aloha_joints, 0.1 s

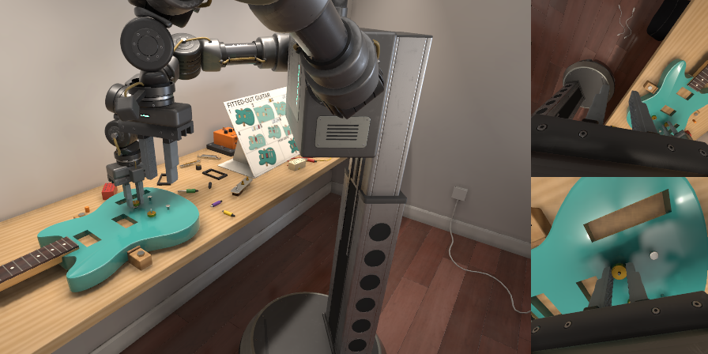R joints 92 -12 -121 59 -63 16 -148, 571 20 70, 1 0 -100, -73 -68 0, 21. L joints 138 51 -126 130 -75 24 -130, 400 350 309, 0 0 -100, 92 -38 0, 31. Torso joints 745. Base. Camera 255 898 560, -5 -90 -43, -100 5 3
[2.415, 0.894, -2.191, 2.275, -1.311, 0.427, -2.260, 0.28, 1.598, -0.205, -2.112, 1.035, -1.103, 0.286, -2.586, 0.19, 0.745, 0.000, 0.000, 0.000]

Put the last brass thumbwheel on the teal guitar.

[2.415, 0.894, -2.191, 2.276, -1.311, 0.427, -2.260, 0.28, 1.590, -0.207, -2.117, 1.028, -1.097, 0.284, -2.588, 0.16, 0.745, 0.000, 0.000, 0.000]
